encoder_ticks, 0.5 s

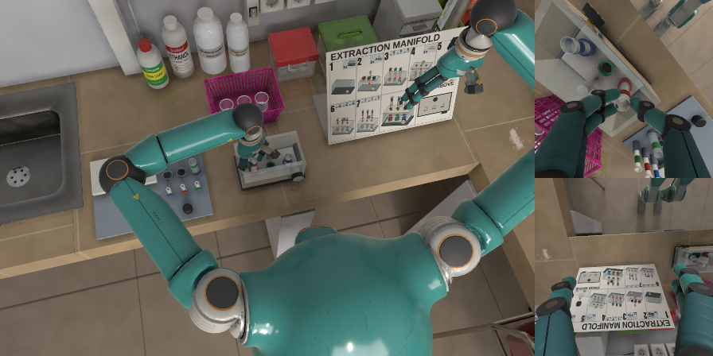R joints 133 94 -75 103 121 -115 -44, 386 -334 386, 0 1 -100, 0 100 1, 126, tips 0 -75 146, 12 74 147, -12 74 147. L joints 104 55 -74 111 -87 85 -149, 449 87 121, 4 -4 -100, -67 74 -5, 12, tips 0 15 145, 12 -13 146, -12 -15 147. Torso joints 433. Base. Camera -47 169 1156, 38 -10 -92, -23 -97 1
3564,3116,1199,3216,3429,735,1542,126,0,-75,146,12,74,147,-12,74,147,3229,2674,1209,3314,1055,3019,355,12,0,15,145,12,-13,146,-12,-15,147,433,0,0,2048

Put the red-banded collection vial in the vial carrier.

3565,3116,1199,3216,3429,735,1543,126,0,-75,146,12,74,147,-12,74,147,3221,2671,1204,3311,1047,3015,354,0,0,9,143,12,-9,145,-12,-9,145,433,0,0,2048
